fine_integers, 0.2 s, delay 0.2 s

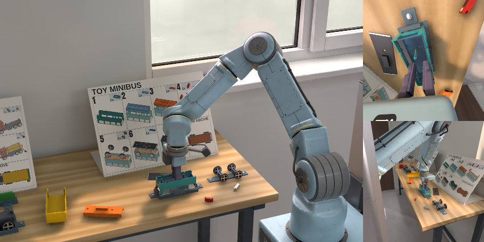R 324 -386 55, 1 0 -100, 0 100 0, 15. Camera 876 1131 1016, -32 -85 -43, -94 35 0
32431,-38578,5536,-62,31358,-65,1526

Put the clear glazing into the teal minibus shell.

32409,-38587,4500,-73,31354,-83,1767
